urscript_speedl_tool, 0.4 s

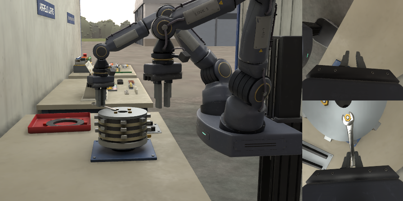R -216 289 1514, -3 100 -1, -73 -3 -68, 12. L 35 202 1063, 0 100 0, -80 0 -60, 21. Base. Camera 1289, 0 18 98, 100 0 0

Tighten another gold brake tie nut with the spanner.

speedl(in_tool([0.048, -0.132, 0.000, 0.00, 0.01, 1.36]), a=5) # right
rq_move(254) # right
speedl(in_tool([-0.001, 0.000, 0.000, 0.00, 0.00, 0.00]), a=5) # left
rq_move(206) # left
set_base([0.000, 0.000, 0.000])
